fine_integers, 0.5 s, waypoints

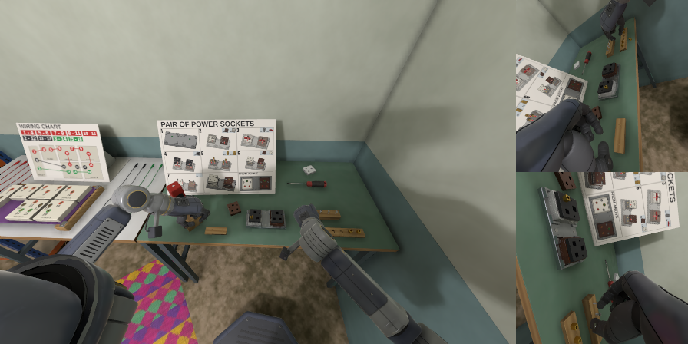R 468 -121 101, 31 -46 -83, 85 53 2, 7, tips 15 31 125, 15 62 126, 6 44 74, -10 40 66, -21 39 60. L 384 280 132, 0 0 -100, -64 77 0, 4, tips 17 -33 107, 18 -61 108, 6 -43 74, -10 -40 66, -21 -39 60. Base. Camera 113 15 693, 70 12 -70, 17 -99 0
46789,-12112,10112,12634,22682,-3532,699,1503,3085,12476,1546,6191,12561,625,4378,7410,-970,4046,6610,-2133,3911,5964,38401,28024,13223,-10724,29501,-9,394,1724,-3321,10676,1798,-6094,10774,633,-4336,7386,-962,-4010,6586,-2145,-3868,5970,0,0,0

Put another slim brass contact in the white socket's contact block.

45550,-21068,6703,9434,21349,-4116,712,1501,3172,12441,1495,6292,12614,621,4365,7355,-1045,4042,6635,-2097,3916,5945,38467,28034,13227,-10702,29510,46,420,1804,-3327,10675,1782,-6138,10750,624,-4398,7376,-964,-4001,6585,-2096,-3876,5908,-37,11,-3
